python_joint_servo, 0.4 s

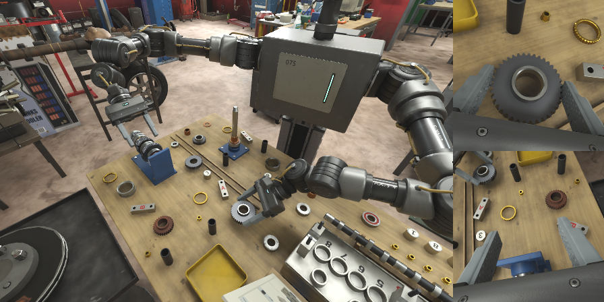R joints 102 64 -95 91 -56 39 -123, 567 -345 222, 20 73 -66, 96 -27 0, 67. L joints 76 26 -99 117 -33 -43 -75, 516 -5 43, 50 -56 -66, -75 -66 0, 79. Torso joints 732. Base. Camera 853 143 618, -63 -40 -67, -54 84 0
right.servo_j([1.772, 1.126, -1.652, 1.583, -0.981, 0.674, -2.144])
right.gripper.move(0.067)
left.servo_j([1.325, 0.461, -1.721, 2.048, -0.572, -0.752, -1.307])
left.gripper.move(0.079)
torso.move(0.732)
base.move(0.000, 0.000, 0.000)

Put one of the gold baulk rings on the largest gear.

right.servo_j([1.844, 1.060, -1.783, 1.172, -1.094, 0.818, -2.371])
left.servo_j([1.580, 0.451, -1.641, 2.158, -0.758, -0.488, -1.138])
left.gripper.move(0.068)
torso.move(0.731)
